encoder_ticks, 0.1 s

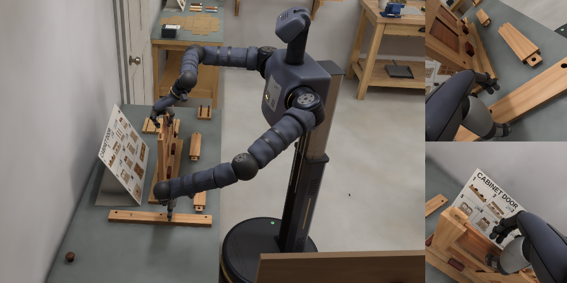R joints 88 25 -85 102 53 -91 85, 567 -50 322, -2 0 -100, 99 -16 -2, 26, tips 15 26 124, 24 67 126, 6 67 125, -10 40 63, -21 39 57. L joints 67 28 -94 46 -55 68 78, 575 192 59, 0 1 -100, 26 97 1, 64, tips 15 -7 124, 24 -86 125, 7 -86 126, -10 -40 66, -21 -39 60. Torso joints 785. Base. Camera 759 1440 1268, -22 -80 -56, -97 23 5
3049,2332,1080,3211,2656,1007,3011,26,15,26,124,24,67,126,6,67,125,-10,40,63,-21,39,57,2809,2369,979,2572,1422,2819,2938,64,15,-7,124,24,-86,125,7,-86,126,-10,-40,66,-21,-39,60,785,0,0,2048

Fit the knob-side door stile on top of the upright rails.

3053,2334,1083,3213,2660,1004,3009,26,15,27,124,24,67,126,7,67,125,-10,40,64,-21,39,60,2809,2369,979,2573,1422,2819,2938,64,15,-7,124,24,-86,125,7,-87,126,-10,-40,66,-21,-39,59,785,0,0,2048
